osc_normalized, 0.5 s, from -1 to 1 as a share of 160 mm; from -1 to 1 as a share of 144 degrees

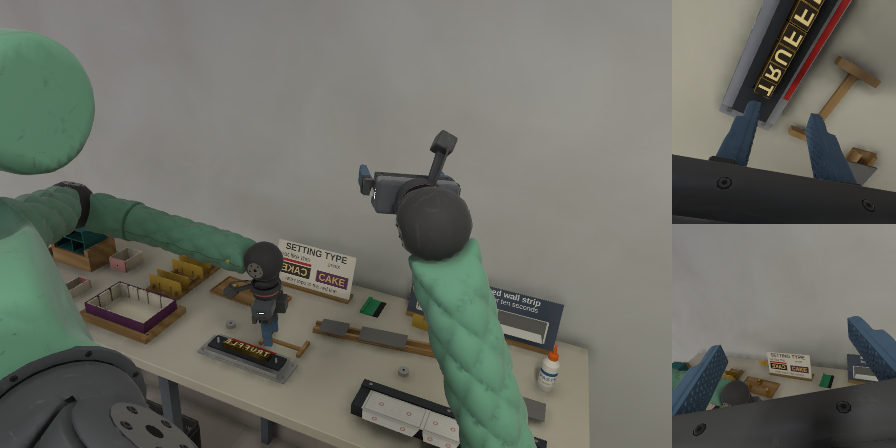R 619 -67 592, 64 77 -7, 76 -64 -5, 110. L 612 275 85, 7 -1 -100, 78 62 5, 42. Camera 25 -533 859, 63 65 -43, 73 -68 4

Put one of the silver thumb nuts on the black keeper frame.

[-0.001, 0.004, 0.000, 0.000, 0.000, 0.000, -1.00, 0.506, -0.541, 0.110, -0.048, -0.079, 0.208, 0.23]
